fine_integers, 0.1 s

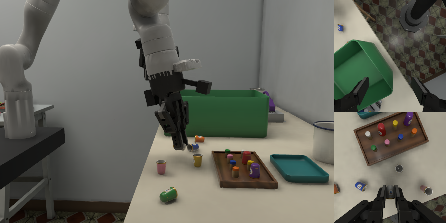R 645 -52 54, 23 -9 -97, -37 -93 0, 18. L 572 264 167, 2 -8 -100, -83 55 -5, 85. Camera 654 -689 232, -6 98 -19, 100 6 0
64450,-5154,5372,30187,-5857,3758,1796,57183,26392,16665,14756,-27451,1160,8540

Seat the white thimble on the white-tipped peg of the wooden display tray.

64036,-5410,5284,28783,-8853,3696,1433,57163,26406,16674,14755,-27453,1171,8540
